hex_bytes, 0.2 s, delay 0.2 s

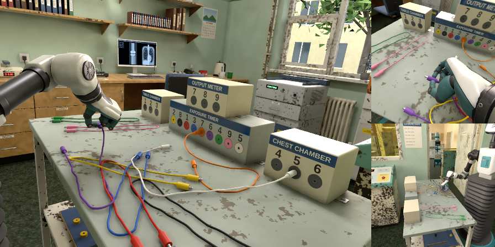R -237 237 717, -34 89 30, 77 8 63, 1, tips 18 36 106, 18 58 108, 7 45 63, -10 42 56, -22 41 51. Base. Camera 1109, 2 27 96, 100 -8 0

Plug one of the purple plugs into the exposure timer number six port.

7AEA0977674A886B01FFF800800800800800800800800800800800800800800800800800800
